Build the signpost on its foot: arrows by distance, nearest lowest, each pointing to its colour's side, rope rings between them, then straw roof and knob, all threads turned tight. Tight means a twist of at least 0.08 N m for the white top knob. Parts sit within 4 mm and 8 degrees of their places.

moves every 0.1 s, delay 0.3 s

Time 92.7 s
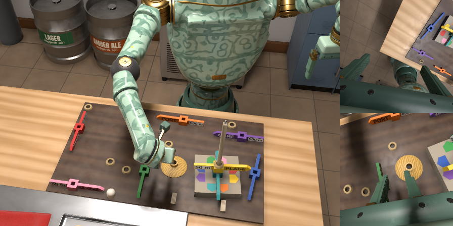C548 R489756429504585552600499493034e465695469 L617690454499600500400499491110e662648510

R449508483492461497500e476499510
R450508482492461496500
R452508483493461495500
R453507484494462494500
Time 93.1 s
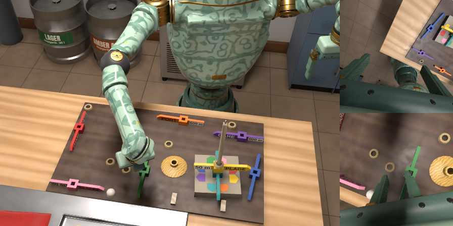C548 R469759424483591537590499543034e459693471 L617690454499600500400499492110e662648510

R458506485495466494500
R464505487497471494500
R472505490498476495500
R478504492498481496500
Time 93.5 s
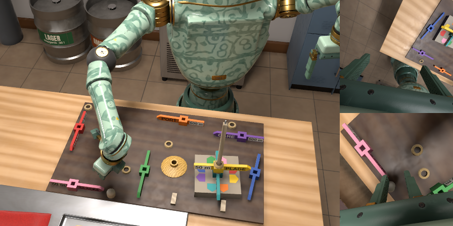C548 R448763417475596515552500585034e447693477 L617690454499600499400499492110e662648510

R485502495499487497500
R492500497499493498500
R497500499499497499500
hold
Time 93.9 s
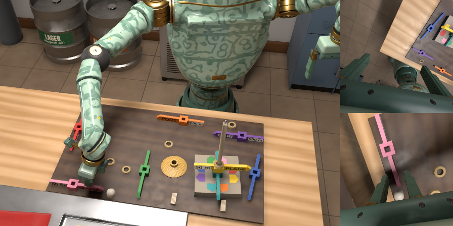C548 R436765412479598504521500598034e442694481 L617690454499600500400499491110e662648510

hold
hold
R499506501
R499514501501500500500
R500520500
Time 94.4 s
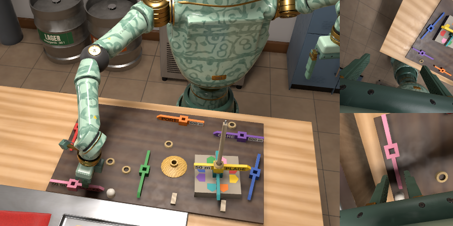C548 R435765412480598503517501599034e441695481 L617690454499600500400499492110e662648510

R500523500
R500519501
R500513501
R500506500
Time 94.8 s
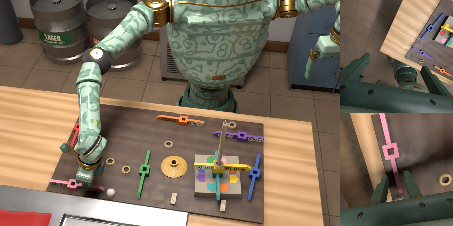C548 R435772412480598504517500599034e444699480 L617690454499600500400499492110e662648510

hold
hold
hold
R500499501500500500466
